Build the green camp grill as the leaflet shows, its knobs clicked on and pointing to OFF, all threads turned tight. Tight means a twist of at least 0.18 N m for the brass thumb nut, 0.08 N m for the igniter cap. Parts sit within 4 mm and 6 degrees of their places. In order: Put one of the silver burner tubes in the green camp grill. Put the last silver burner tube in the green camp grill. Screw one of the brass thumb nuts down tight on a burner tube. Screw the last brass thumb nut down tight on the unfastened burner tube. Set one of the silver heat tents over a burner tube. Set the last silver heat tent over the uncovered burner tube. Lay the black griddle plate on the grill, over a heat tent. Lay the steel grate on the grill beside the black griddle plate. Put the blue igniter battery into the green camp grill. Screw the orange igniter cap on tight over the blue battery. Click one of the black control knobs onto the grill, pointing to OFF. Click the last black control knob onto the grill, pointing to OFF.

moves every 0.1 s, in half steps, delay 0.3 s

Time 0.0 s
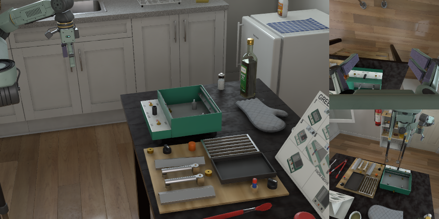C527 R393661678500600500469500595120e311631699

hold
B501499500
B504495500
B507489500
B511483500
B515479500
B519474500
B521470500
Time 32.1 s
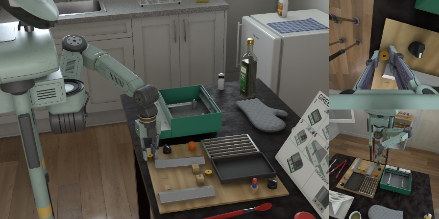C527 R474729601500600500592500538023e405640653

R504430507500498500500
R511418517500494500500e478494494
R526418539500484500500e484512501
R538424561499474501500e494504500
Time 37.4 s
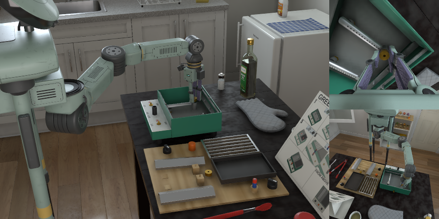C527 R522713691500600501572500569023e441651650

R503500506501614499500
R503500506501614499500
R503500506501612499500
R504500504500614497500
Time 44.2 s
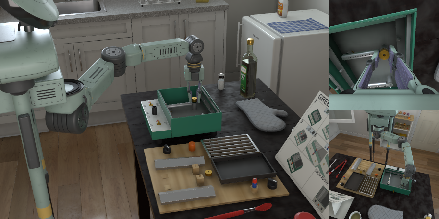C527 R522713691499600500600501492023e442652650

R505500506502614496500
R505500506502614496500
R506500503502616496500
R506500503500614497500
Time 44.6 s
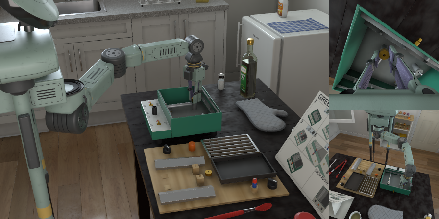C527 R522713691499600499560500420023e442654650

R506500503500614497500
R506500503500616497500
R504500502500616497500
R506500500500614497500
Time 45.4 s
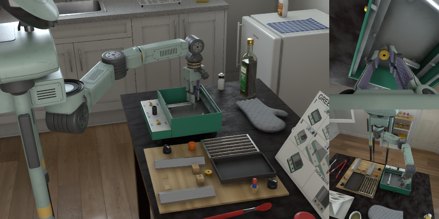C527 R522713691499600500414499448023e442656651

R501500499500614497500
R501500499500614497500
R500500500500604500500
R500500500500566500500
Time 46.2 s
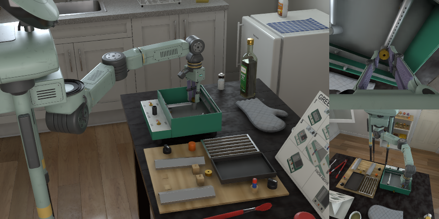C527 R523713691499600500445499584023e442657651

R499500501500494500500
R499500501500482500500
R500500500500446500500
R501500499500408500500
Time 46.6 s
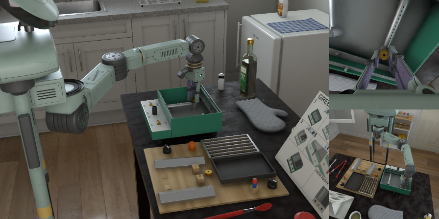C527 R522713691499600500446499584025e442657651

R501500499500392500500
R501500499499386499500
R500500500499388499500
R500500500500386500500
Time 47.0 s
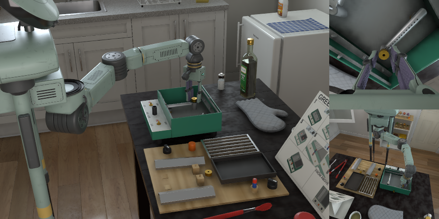C527 R522713691499600500413499550034e442657651

R500500500499386501500
R500500500499388501500
R500500500500386500500
R500500500500386500500
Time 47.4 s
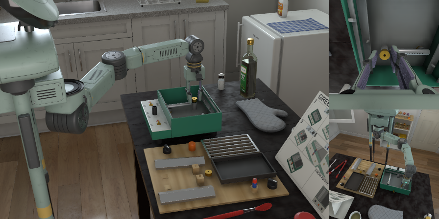C527 R523713691500600500405500470034e442656651

R500500500500388500500
R500500500500384500500
R500500500500386500500
R500500500499388501500
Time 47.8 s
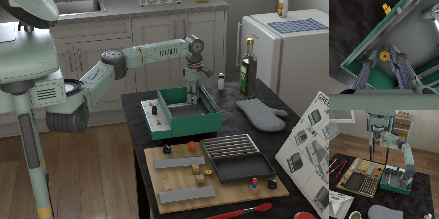C527 R522713691500600499458500409034e442655651

R500500500499388501500
R500500500500388500500
R500500500500386500500
R501500501500386500500
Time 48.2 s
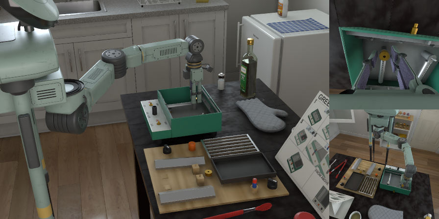C527 R523713691500600499540499408034e442654650

R504502504500384500500
R501506504500386500500
R498506504501386501500
R500502500500388500500
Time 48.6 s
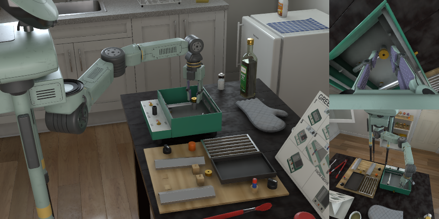C527 R522712691501600500595499468034e441653650

R501498499500384500500
R499500501499386501500
R501502501499386501500
R501502501500386500500
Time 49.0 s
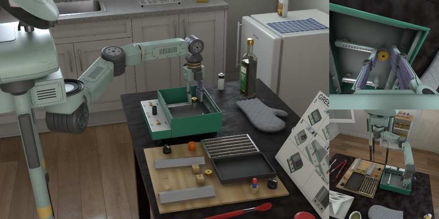C527 R522713691501600501587499548034e441651650

R499502501500384500500
R500500500500396500466
R500500500499440501500
R501500499500494500500
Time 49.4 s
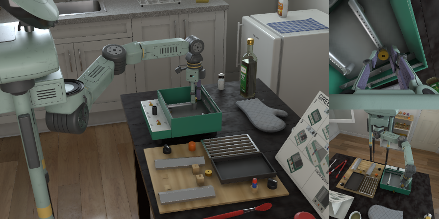C527 R522713691500600501521499598034e442650650

R500498500500550500500
R500498503500592500500
R500498503501612499500
R500498503501616499500
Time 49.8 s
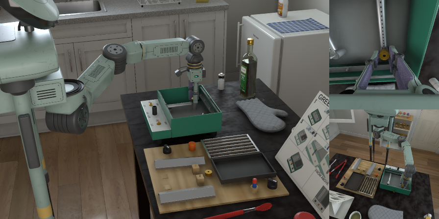C527 R523713691500600500492500600024e443649649

R501498504501616499500
R501498504501616499500
R501498504501618499500
R501498504501616499500
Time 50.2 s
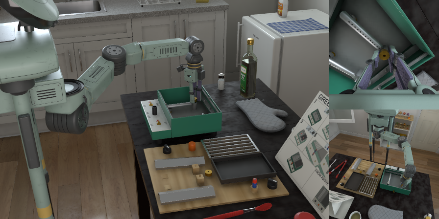C527 R522713691500600500565500576023e442650650

R503498506502616496500
R503498506502616496500
R504498504502616496500
R504498504501618499500
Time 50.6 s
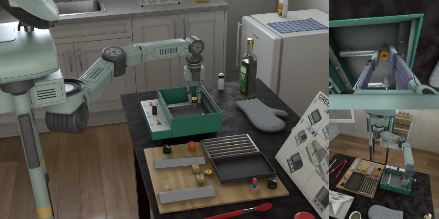C527 R522713691499600500600501503023e442652650

R504498504501616499500
R503498503502614496500
R504498502502616496500
R504498502500616497500
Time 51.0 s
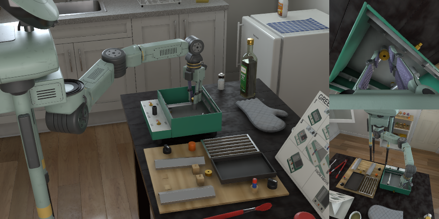C527 R522713691499600499569500428023e442653650

R504498502501616499500
R503498500501616499500
R503498500500616497500
R503498500499616499500
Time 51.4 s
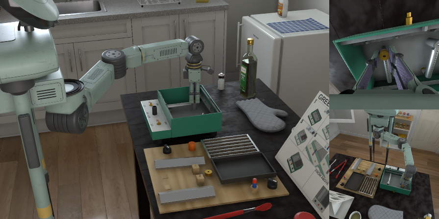C527 R522714691500600499492499400023e442655651

R501498501499616499500
R501498501501614499500
R501498501501616499500
R501498501500614500500
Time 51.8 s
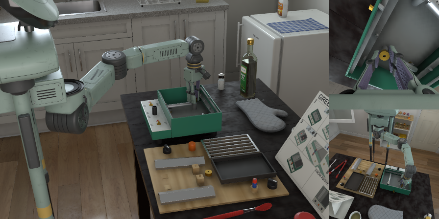C527 R522714691499600499421499439023e442656651

R501498501500614500500
R501498501500614497500
R500498503500616497500
R500498503501606499500
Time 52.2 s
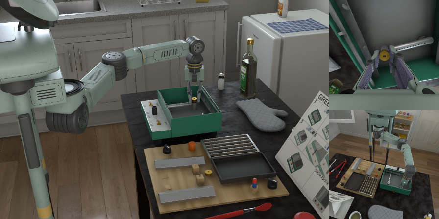C527 R522714691499600500402499517023e442656651

R500498503501570499500
hold
hold
hold
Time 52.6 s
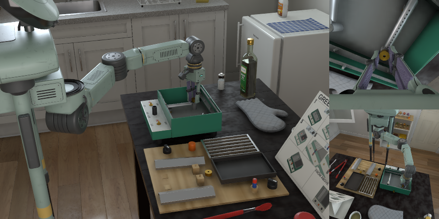C527 R522714691499600500443499582023e442657651

R500498503500496500511
R500498503500482500500
R500498503500446500500
R500498503500408500500
R500498503500390500500
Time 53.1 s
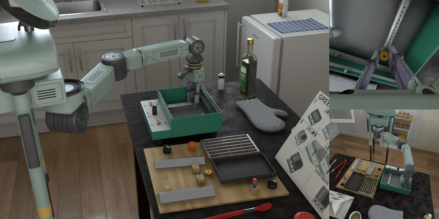C527 R522714691499600500446500584023e442657651

R500498503500386500500
R500500500500386500500
R500500500500388500500
R500500500500388500500
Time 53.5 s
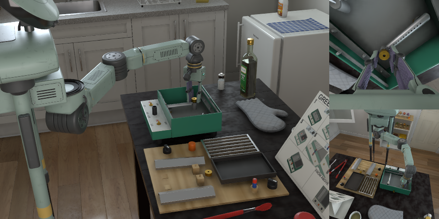C527 R522713691499600500409499542032e442657651

R500500500500388500500
R500500500500386500500
R500500500499386501500
R500500500499386501500
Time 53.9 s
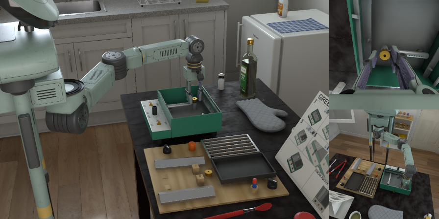C527 R522713691500600500408500461034e442656651

R500500500500388500500
R500500500500388500500
R500500500500396500466
R500500500500440500500
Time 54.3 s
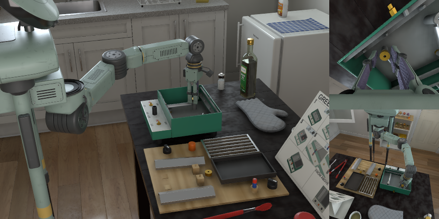C527 R523713691500600499468499405034e442655650

R500500500500490500500
R500500500500540500500
R499500501500574500500
R499500501500588500500
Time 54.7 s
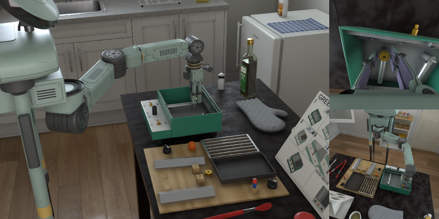C527 R523713691501600500535500406029e442654650

R499500501500592500500
R501500501501590499500
R501500501501590499500
R501500501500592500500
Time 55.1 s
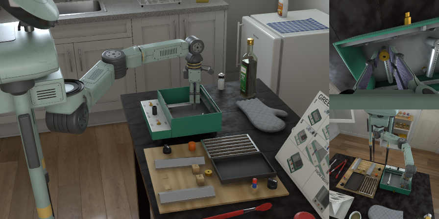C527 R522714691500600499491499400023e442655650

R501500501500590500500
R500498503501586499500
R500498503501580499500
R500498503501570499500
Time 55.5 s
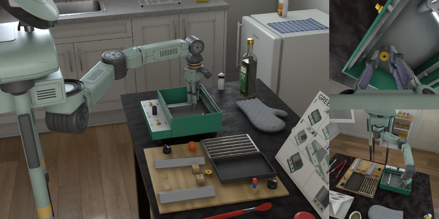C527 R522714691500600499431499428023e442656651

R500498503501558499500
R500498503500534500500
hold
hold
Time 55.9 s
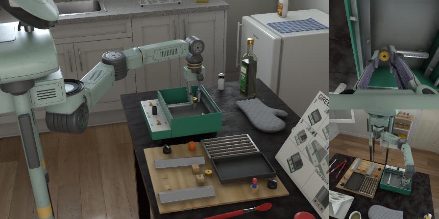C527 R522714691499600499402499478023e442656651

hold
R500498503501506499500
R500498503501514499500
R500498503501530499500
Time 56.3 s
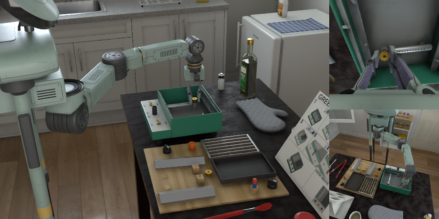C527 R522714691499600499400499493023e442656651

R500498503501540499500
R500498503501530499500
hold
hold
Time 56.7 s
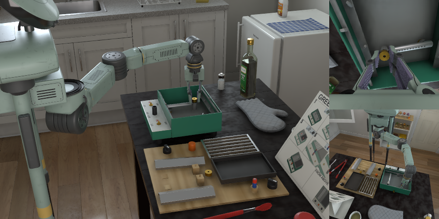C527 R522714691499600499400499504023e442657651

R500498503501502499511
hold
hold
hold
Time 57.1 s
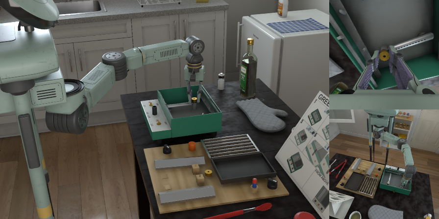C527 R522714691499600499401499517023e442657651

hold
hold
hold
hold
